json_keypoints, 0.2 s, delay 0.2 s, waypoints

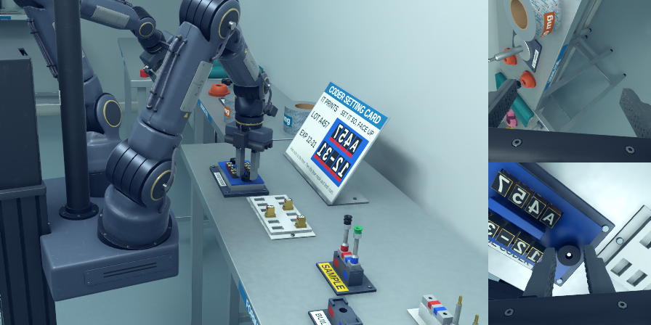R 370 -65 50, 0 -1 -100, 49 -87 1, 29. L 348 408 208, 58 41 -71, -74 -11 -66, 110. Base. Camera -262 -1289 602, 42 83 -36, 90 -44 4
{"right": {"points": [370.2, -64.5, 170.4, 358.2, -44.0, 50.3, 382.2, -86.5, 50.5]}, "left": {"points": [279.3, 359.3, 293.1, 300.3, 401.6, 165.1, 396.5, 415.4, 251.4]}, "base": [0.0, 0.0, 0.000]}

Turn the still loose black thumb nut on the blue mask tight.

{"right": {"points": [370.3, -65.3, 167.8, 360.9, -50.9, 47.9, 379.3, -79.3, 47.8]}, "left": {"points": [279.3, 358.8, 293.1, 300.4, 401.0, 165.0, 396.3, 415.5, 251.6]}, "base": [-0.3, -0.2, 0.000]}
